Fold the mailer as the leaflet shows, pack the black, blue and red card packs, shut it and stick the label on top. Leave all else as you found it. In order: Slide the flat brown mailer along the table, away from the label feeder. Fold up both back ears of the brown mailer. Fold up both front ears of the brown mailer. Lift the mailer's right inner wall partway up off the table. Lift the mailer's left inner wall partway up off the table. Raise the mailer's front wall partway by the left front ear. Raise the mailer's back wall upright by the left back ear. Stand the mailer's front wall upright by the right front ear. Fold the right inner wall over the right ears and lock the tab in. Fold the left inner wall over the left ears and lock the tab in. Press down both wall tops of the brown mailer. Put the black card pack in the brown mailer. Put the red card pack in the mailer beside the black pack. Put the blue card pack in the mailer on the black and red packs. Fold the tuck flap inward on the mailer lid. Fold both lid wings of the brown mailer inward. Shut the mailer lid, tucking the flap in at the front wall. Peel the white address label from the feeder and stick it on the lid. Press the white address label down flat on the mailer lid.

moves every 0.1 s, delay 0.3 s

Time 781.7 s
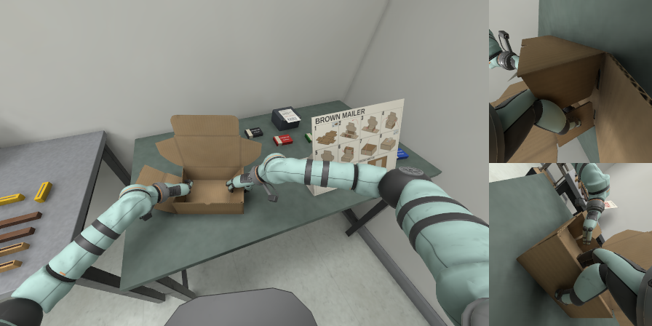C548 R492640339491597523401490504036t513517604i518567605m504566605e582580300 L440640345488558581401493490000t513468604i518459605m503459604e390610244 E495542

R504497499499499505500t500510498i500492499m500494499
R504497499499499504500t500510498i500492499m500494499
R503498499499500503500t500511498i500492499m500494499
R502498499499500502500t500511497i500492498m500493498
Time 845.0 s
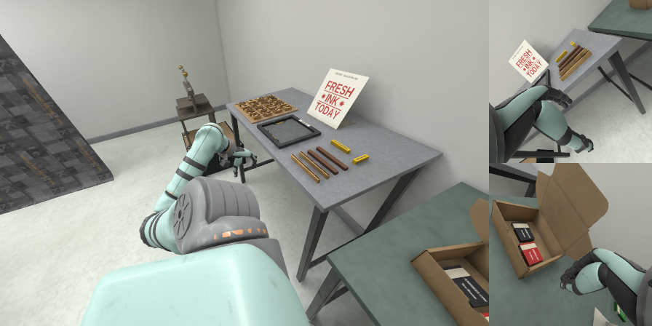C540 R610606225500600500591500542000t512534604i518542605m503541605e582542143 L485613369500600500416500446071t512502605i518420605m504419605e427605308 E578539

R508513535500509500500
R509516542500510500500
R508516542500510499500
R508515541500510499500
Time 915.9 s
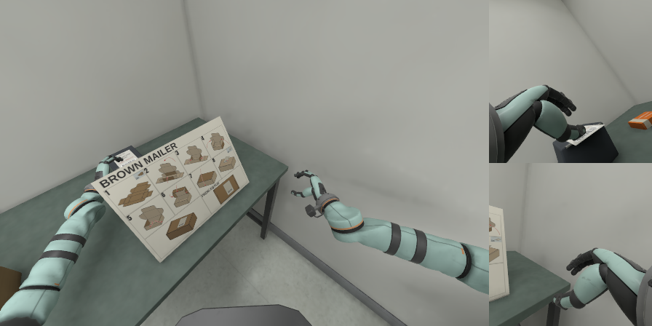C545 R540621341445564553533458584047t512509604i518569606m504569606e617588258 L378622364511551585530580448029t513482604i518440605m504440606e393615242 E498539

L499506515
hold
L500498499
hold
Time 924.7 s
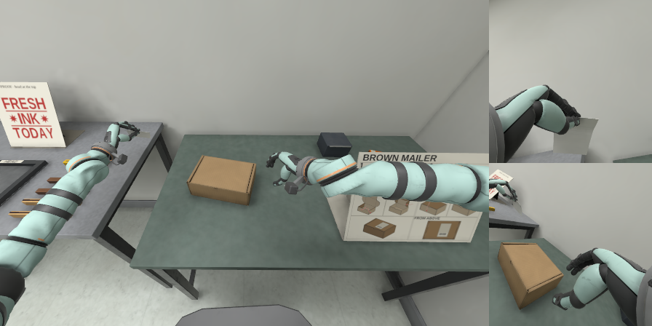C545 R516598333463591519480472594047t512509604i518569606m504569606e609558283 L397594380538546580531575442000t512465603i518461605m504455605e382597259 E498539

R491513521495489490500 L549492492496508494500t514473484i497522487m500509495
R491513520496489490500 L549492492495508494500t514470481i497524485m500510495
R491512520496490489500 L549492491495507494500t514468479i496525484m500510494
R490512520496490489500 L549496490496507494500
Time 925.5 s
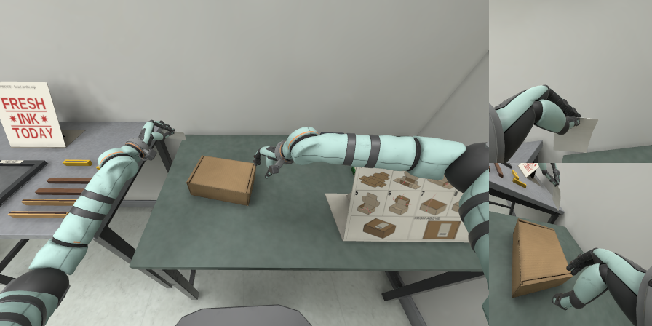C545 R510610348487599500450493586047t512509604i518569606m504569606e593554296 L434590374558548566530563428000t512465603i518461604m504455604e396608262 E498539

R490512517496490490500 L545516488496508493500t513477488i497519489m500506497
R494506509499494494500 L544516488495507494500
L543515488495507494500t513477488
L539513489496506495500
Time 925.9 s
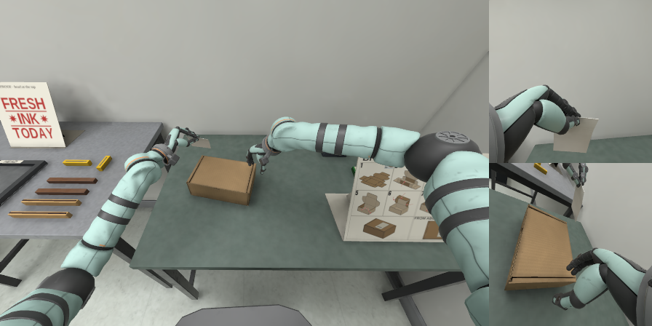C545 R506616356501600492438507578047t512509604i518569606m504569606e579555303 L453594370569546556527555421000t512465603i518461605m503455604e405613263 E498539

R501498499500500500500 L531511491497505496500
L517505494
L504500498
hold
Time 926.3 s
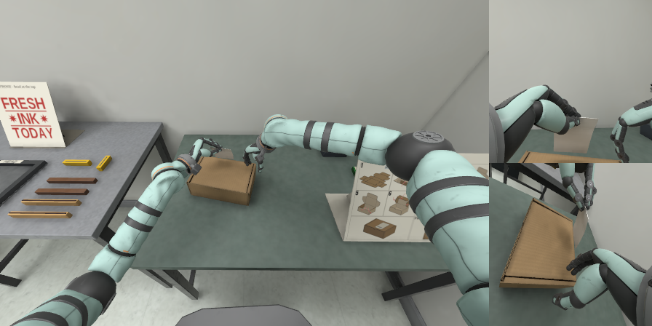C545 R504619360509599490433514573047t512509604i518569606m504569606e574556304 L475602365579542544523546414000t512466603i518461605m503455605e415617262 E498539

hold
hold
hold
hold
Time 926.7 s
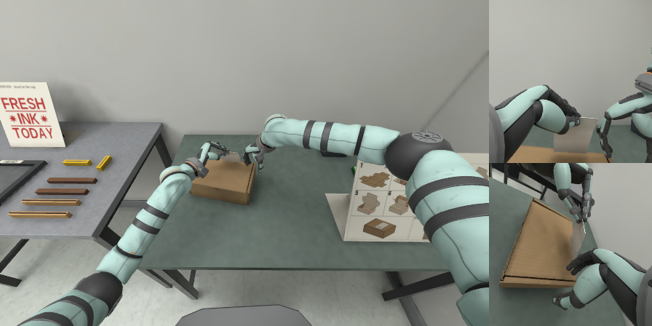C545 R504619360510599489433514573047t512509604i518569606m504569606e574556305 L479604363581541542522545413000t512466603i518461605m503455605e417618262 E498539

L499499498
hold
L500498499
hold
hold
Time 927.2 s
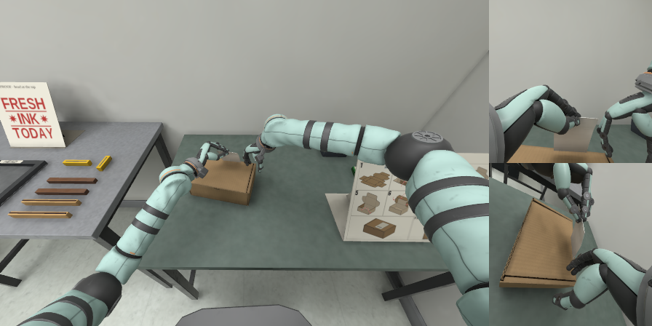C545 R504619360510599490433514573047t512509604i518569606m504569606e574556305 L479604363581542542522545413000t512466603i518461605m503455605e417618262 E498539

L500501501
L500505502500500499500
L500507501
L500507499
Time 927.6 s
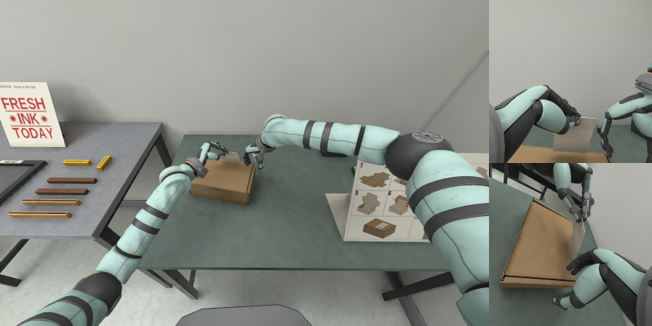C545 R504619360510599490433514573047t512509604i518569606m504569606e574556305 L479604363581541542522545413000t512466603i518461605m503455605e417618262 E498539

L499508494
L498510489
L497513485
L497516484
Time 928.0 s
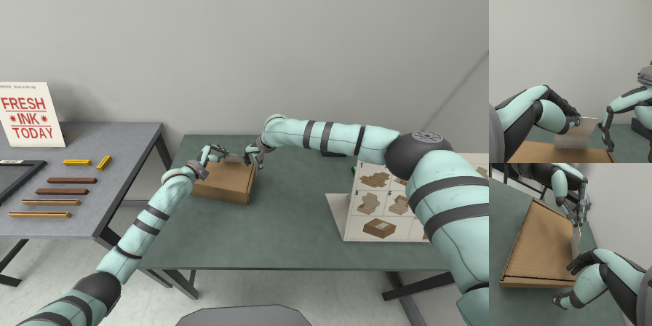C545 R504619360510599490433514573047t512509604i518569606m504569606e574556305 L479608364581541542522545413000t512466603i518461605m503455605e416618262 E498539

L497519485
L497521486
L498521489
L499519492
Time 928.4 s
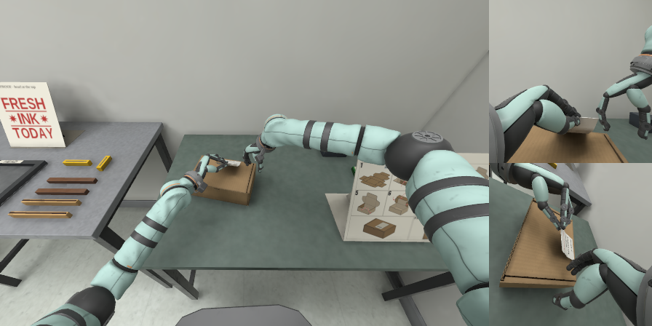C545 R504619360510599490433514573047t512509604i518569606m504569606e574556305 L478615358581541542522545413000t512466603i518461605m503455605e415621256 E498539

L499510495
hold
hold
hold
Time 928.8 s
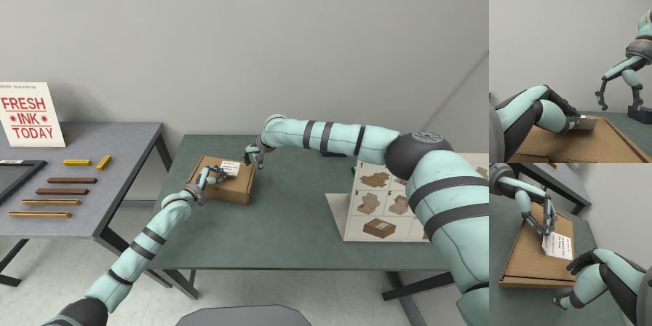C545 R504619360510599490433514573047t512509604i518569606m504569606e574556305 L477624354581541542522545413000t512466603i518461605m503455605e413622251 E498539

R484502505
R469505510
R465508511
R468511510
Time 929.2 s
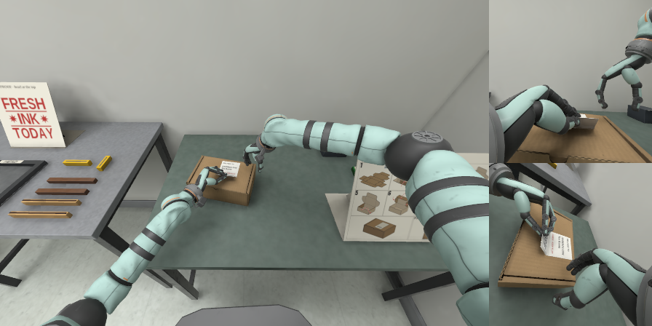C545 R503619361510599490433514573047t512509604i518569606m504569606e574556305 L476624354581541542522545413000t512466603i518461605m503455605e412622251 E498539

R480515506501499501500 L500499499t514474485i497522487m500508496
R493517501e487511499 Lt514471482i497524485m501509495
R499513499 Lt514468479i497526483
R500508499 Li497525483
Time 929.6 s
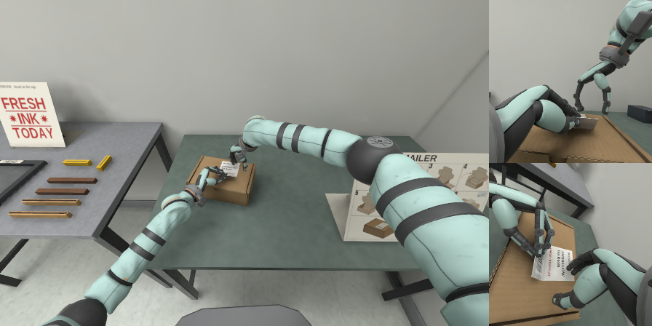C545 R490624366510599489433515573047t512509604i518569606m504569606e558561307 L477624354581541542522545413000t512466603i518461605m503455605e412622251 E498539

R501508498m500502500 Lt514471482i497524485m500510495
Lt514470481i497524484m500511494
Ri500503500 Lt514469480i497525484
Rm500503501 Lt514471482i497524485
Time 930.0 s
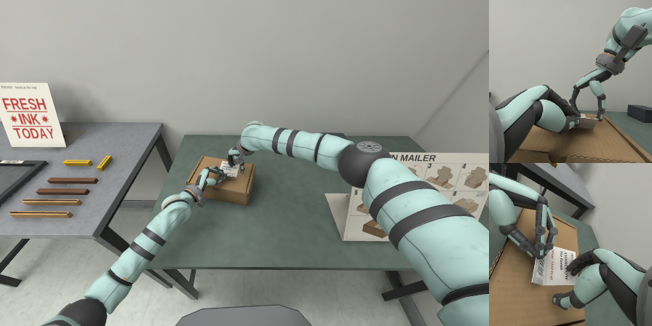C545 R488627367508599491433512573045t512509604i518567605m504567605e554563307 L476625354581541542522545413000t512465603i518461605m505455605e412622252 E498539

Ri500504500 Lt511480490i498517491m497508495
Rm500504501 L501497500t504493498i499506498m498503499
R501507498498500498500i501505500 L501496500t500501500i500499500m499499500
L500496499t501501500m501499500
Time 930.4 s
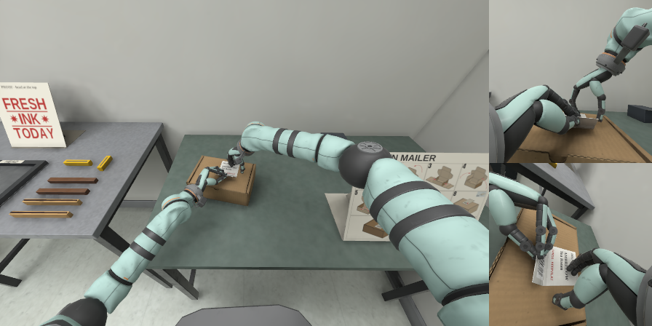C545 R488627367507599491432511573045t512509604i517567605m504568604e555564307 L477625354581541542522545413000t512465603i518461605m508456604e412622252 E498539

Ri501506501m499505502 L500496497t502502500i500498500m501498500
Rm499506502 L499497495t503502500i500498500m501497500
Ri501507501 L498497493t504506500i500493500m501494500
Rm499507502 L498497492t505511500i500486500m499491500
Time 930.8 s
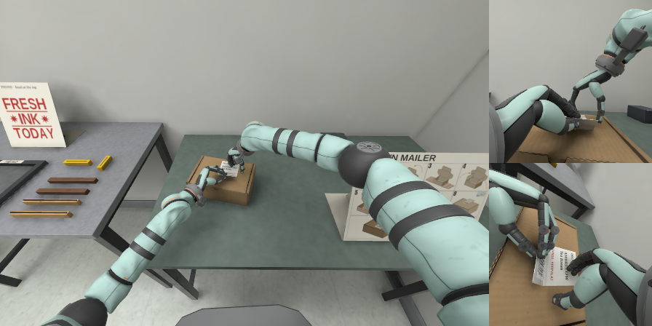C545 R488627367508599491433512573045t512509604i518567604m504567604e554564307 L477624354581541542522545413000t509467603i518459605m506454605e412622252 E498539

Ri501508501 L498496491t507511501m499493501
L497496490t509511501i500491501m498496501
R503507499i499510500m499508502 L497496488t510509501m498499500
Ri499510500m499508502 L497496487t509507501
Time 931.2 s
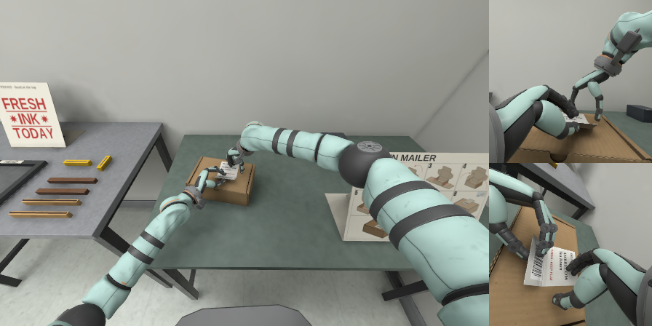C545 R488627366508599491432512573045t512509604i519566605m504568604e554563307 L476624352581541542522545413013t507474603i518450605m506447605e412623249 E498539

R502506499i499509500 L495498488t500498500
R501500500i499508500m500506502 L486492486t497495500
R499495497 L474486482
R496494485i499502500 L469483479t498497500
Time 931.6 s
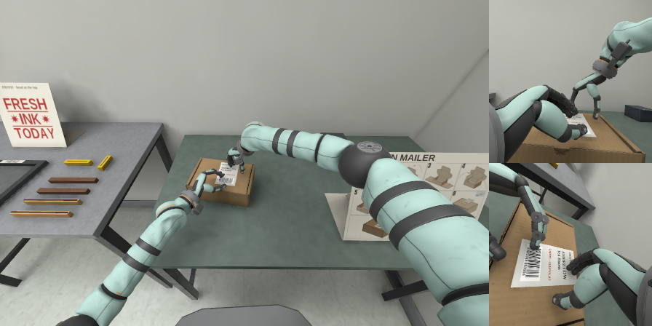C545 R488627367508599491432512573048t512509604i518570605m503570605e555564308 L475623347581541542522545414026t516483604i518444606m504445605e411624246 E498539

R494496473i500495500m500502501 L469482476
R497503478i500493500m500496499 L470481475
R500509490m501494499 L473482477
R501502496m501495499 L484489487
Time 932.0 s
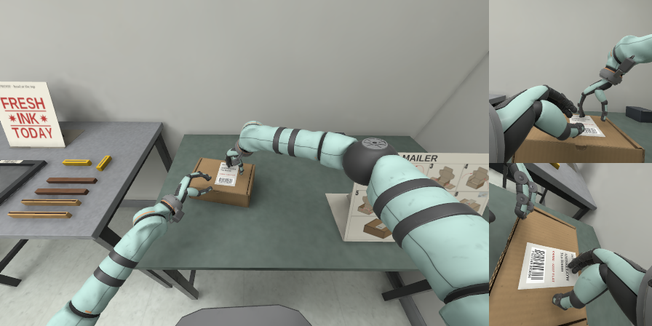C545 R487626361509599490433514573054t512509604i517576606m503575607e556561306 L464617338581541542522544413021t513478604i518444606m504445605e402622236 E498539

R501494494m501496500
R498491482
R495494471
R496504477e502497500 L501498498
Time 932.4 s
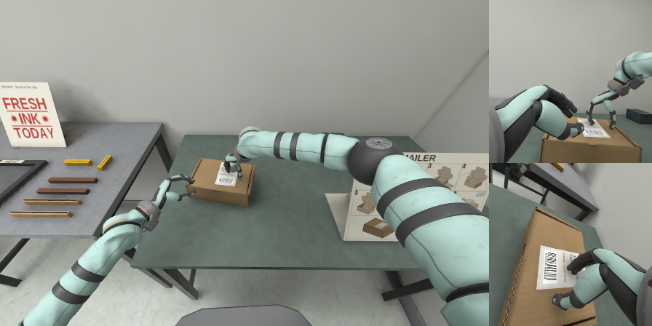C545 R486627358509599490433513573048t512509604i517570605m504570606e559561308 L454612331581541542522545413020t513477604i518444606m504445605e391617229 E498539

R499512489
R500503497
R500493500500499500500m500501500
R496493506502493503500
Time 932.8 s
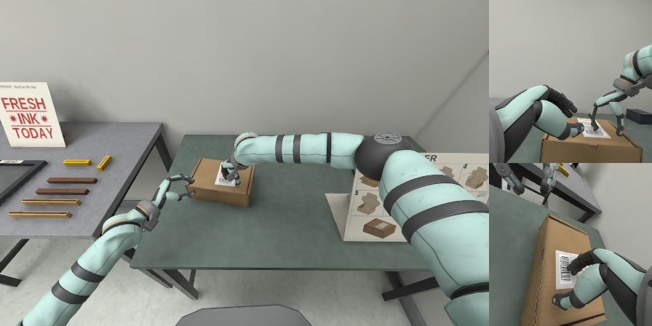C545 R484626349509599490433513573047t512509604i517570605m504569605e561558307 L454612331581541542522545413020t513477604i518444606m504445605e390616228 E498539

R492497510504486506500
R490500511506483507500
R491502511506485507500
R495507507504491504500
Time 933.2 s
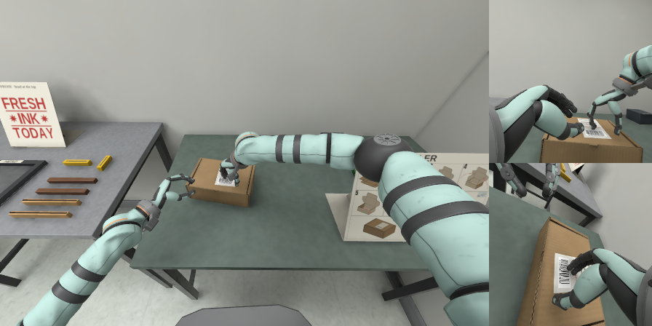C545 R483626350507600493427510568047t512509604i517570605m504570605e561559307 L454612331581541542522545413020t513477604i518444606m504445605e390616228 E498539

R499510502
R501501500
R503493503
R505492516
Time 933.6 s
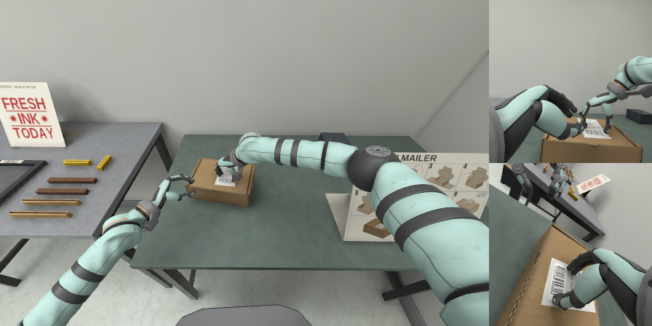C545 R479628355500600500416500553047t512509604i517569605m504569605e560566306 L454612331581541542522545413020t513477604i518444606m504445605e390616228 E498539

R507497526
R505505518
R502509506
R502501501
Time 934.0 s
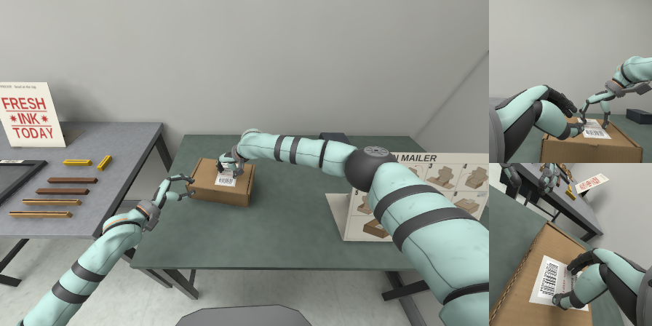C545 R480627359500600500416500554048t512509604i517570605m504570605e559566306 L454612331581541542522545413020t513477604i518444606m504445605e390616229 E498539

R503494504i500501500
R505493517
R507497526
R505504518
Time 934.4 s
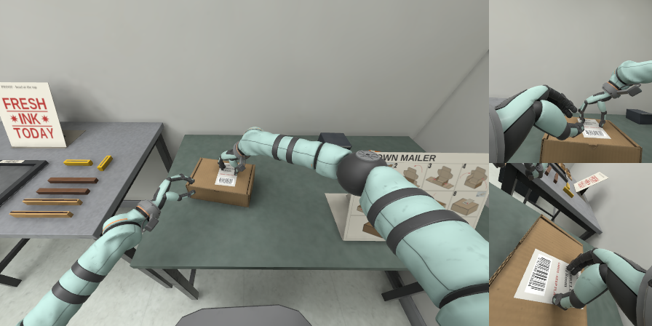C545 R481628364500600500415499553047t512509604i518569605m504569605e555569307 L454612331581541542522545413020t513477604i518444606m504445605e390616229 E498539

R502509505
R502507499
hold
hold
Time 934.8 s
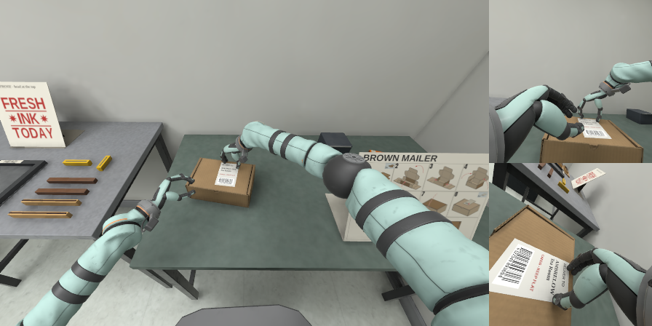C545 R482628372500600500415500553047t512509604i518569605m504569605e548570305 L454612331581541542522545413020t513477604i518444606m504445605e390616228 E498539

Rm500500501
Rt501499501
hold
Rm500501501 L501499501
